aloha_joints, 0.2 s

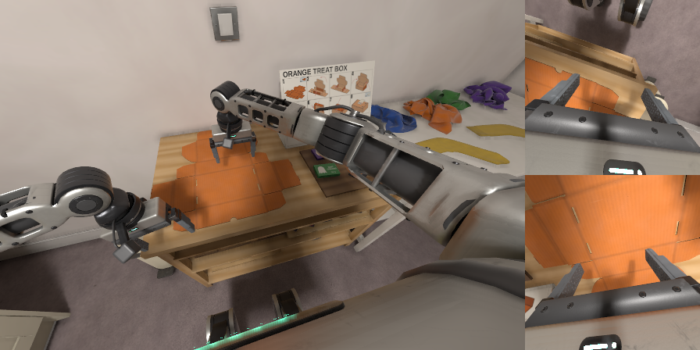R joints 70 6 -70 55 62 -90 45, 559 -44 100, 5 0 -100, 0 100 0, 110. L joints 62 57 -82 125 74 -76 71, 331 165 89, -2 -19 -98, -6 98 -18, 110. Torso joints 398. Base. Head -15 50. Camera 114 -20 517, 62 -17 -77, -26 -97 0
[1.086, 0.998, -1.431, 2.185, 1.293, -1.335, 1.231, 1.00, 1.223, 0.110, -1.230, 0.967, 1.084, -1.568, 0.788, 1.00, 0.398, 0.000, 0.000, 0.000, -0.263, 0.872]

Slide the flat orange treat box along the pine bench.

[1.130, 0.939, -1.516, 2.196, 1.247, -1.308, 1.274, 1.00, 1.221, 0.110, -1.230, 0.966, 1.083, -1.567, 0.788, 1.00, 0.399, 0.000, 0.000, 0.000, -0.263, 0.872]
